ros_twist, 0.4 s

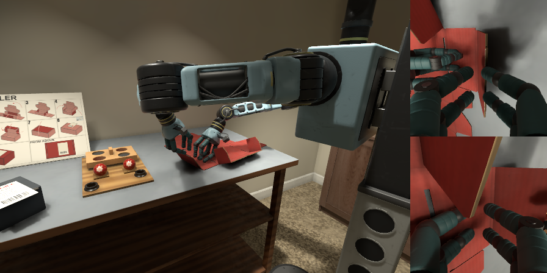R 491 137 23, 1 61 -79, 1 79 61, 11, tips 19 -13 131, 19 14 131, -19 13 131, -19 -13 131. L 491 227 83, 0 -46 -89, 1 89 -46, 8, tips 19 11 130, 19 -14 131, -19 -14 131, -19 14 131. Base. Camera -147 684 385, 71 -64 -30, -66 -75 2

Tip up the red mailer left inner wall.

right_twist: {linear: {x: 0.000, y: -0.001, z: 0.000}, angular: {x: 0.00, y: 0.00, z: 0.00}}
right_gripper: {position: 0.018}
right_thumb: {thumb_x: 0.000, thumb_y: -0.004, thumb_z: 0.003}
right_index: {index_x: 0.000, index_y: 0.000, index_z: 0.000}
right_middle: {middle_x: 0.000, middle_y: 0.000, middle_z: 0.000}
right_ring: {ring_x: 0.000, ring_y: -0.003, ring_z: 0.000}
left_twist: {linear: {x: 0.001, y: -0.030, z: 0.026}, angular: {x: -0.01, y: 0.01, z: 0.00}}
left_gripper: {position: 0.007}
left_thumb: {thumb_x: 0.000, thumb_y: 0.003, thumb_z: 0.003}
left_index: {index_x: 0.000, index_y: 0.000, index_z: 0.000}
left_middle: {middle_x: 0.000, middle_y: 0.000, middle_z: 0.000}
left_ring: {ring_x: 0.000, ring_y: 0.000, ring_z: 0.000}
cmd_vel: {linear: {x: 0.000, y: 0.000}, angular: {z: 0.000}}
